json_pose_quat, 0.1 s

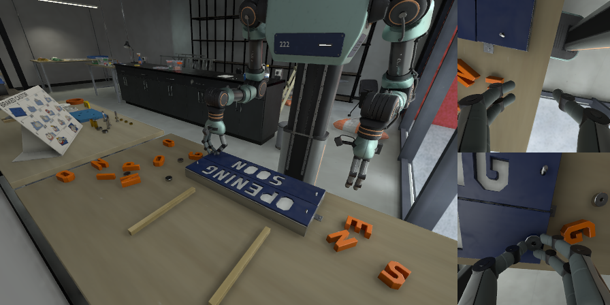R 282 -269 62, 0 -6 -100, 19 -98 6, 12, tips 0 -18 144, 12 17 146, -12 6 144. L 214 258 106, 0 0 -100, -99 -14 0, 60, tips 0 39 146, 12 -38 146, -12 -38 147. Base. Camera 902 255 479, -72 -52 -46, -59 80 3
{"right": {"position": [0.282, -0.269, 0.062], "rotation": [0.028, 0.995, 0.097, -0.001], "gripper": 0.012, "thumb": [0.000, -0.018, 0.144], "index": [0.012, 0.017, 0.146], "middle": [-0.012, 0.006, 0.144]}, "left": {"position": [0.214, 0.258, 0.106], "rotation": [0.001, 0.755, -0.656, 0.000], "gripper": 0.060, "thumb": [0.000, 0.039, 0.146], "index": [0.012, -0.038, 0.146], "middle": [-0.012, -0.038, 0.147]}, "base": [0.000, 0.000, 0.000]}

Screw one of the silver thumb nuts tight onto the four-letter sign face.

{"right": {"position": [0.283, -0.269, 0.062], "rotation": [0.028, 0.990, 0.138, -0.001], "gripper": 0.001, "thumb": [0.000, 0.011, 0.128], "index": [0.012, -0.009, 0.134], "middle": [-0.012, -0.006, 0.137]}, "left": {"rotation": [0.001, 0.755, -0.656, -0.001], "index": [0.012, -0.038, 0.147], "middle": [-0.012, -0.037, 0.147]}}
